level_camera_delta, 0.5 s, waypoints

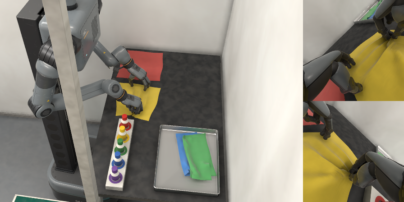R -57 1474 1281, 1 100 0, 100 -1 3, 0, tips 18 40 122, 24 56 125, 6 56 124, -14 43 56. L -37 1472 1463, 1 100 -1, -95 2 30, 62, tips 17 -8 123, 27 -86 125, 6 -86 125, -13 -40 67. Base. Camera 1492, 2 74 68, 100 -2 0

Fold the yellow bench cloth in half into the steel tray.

R499504500500501501500t502520491i499485494m500488494r500499501 L501506500500500501501t500500500i500499500m500499500r500500500
